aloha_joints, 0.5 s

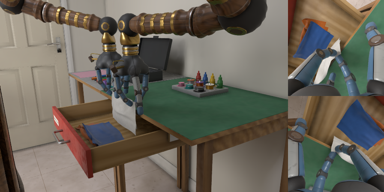R joints 1 65 -95 100 64 -90 33, 447 209 864, 0 0 -100, 37 93 0, 195, tips 0 -116 177, 9 0 177, 0 136 163, -10 0 178. L joints 83 80 -115 124 67 -76 -66, 476 415 864, -1 -1 -100, 37 93 -1, 195, tips 0 117 177, 9 0 178, 0 -138 162, -10 0 177. Torso joints 385. Base. Camera -70 -560 1134, 58 78 -26, 80 -60 -3
[1.451, 1.395, -2.005, 2.159, 1.177, -1.320, -1.153, 1.00, 0.000, 0.117, 0.177, 0.009, 0.000, 0.178, 0.000, -0.138, 0.162, -0.010, 0.000, 0.177, 0.015, 1.126, -1.659, 1.753, 1.115, -1.570, 0.568, 1.00, 0.000, -0.116, 0.177, 0.009, 0.000, 0.177, 0.000, 0.136, 0.163, -0.010, 0.000, 0.178, 0.385, 0.000, 0.000, 0.000]

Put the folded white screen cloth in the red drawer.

[1.478, 1.374, -2.053, 2.163, 1.127, -1.299, -1.155, 1.00, 0.000, 0.117, 0.177, 0.003, 0.000, 0.175, 0.000, -0.139, 0.161, -0.003, 0.000, 0.173, 0.007, 1.094, -1.683, 1.752, 1.079, -1.555, 0.587, 1.00, 0.000, -0.117, 0.178, 0.004, 0.000, 0.174, 0.000, 0.136, 0.163, -0.004, 0.000, 0.174, 0.385, 0.000, 0.000, 0.000]
